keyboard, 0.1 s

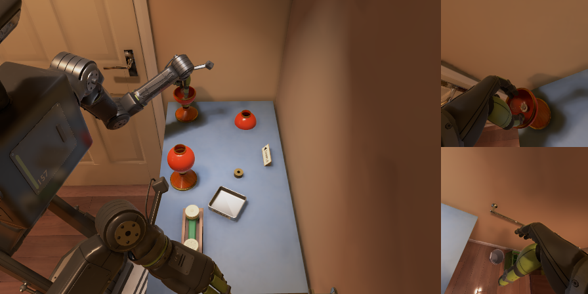R -44 666 241, 0 100 0, 96 0 -28, 96, tips 15 -12 123, 21 106 124, 4 106 125, -13 107 122, -28 104 102. L -141 911 1115, -1 100 1, 26 1 -97, 42, tips 15 -18 124, 24 -75 125, 6 -75 125, -10 -40 66, -21 -39 60. Base. Camera 1054, 1 75 66, 100 -1 0

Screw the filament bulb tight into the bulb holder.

L> x1 thumb 0 -3 0 index 0 3 0 middle 0 3 0
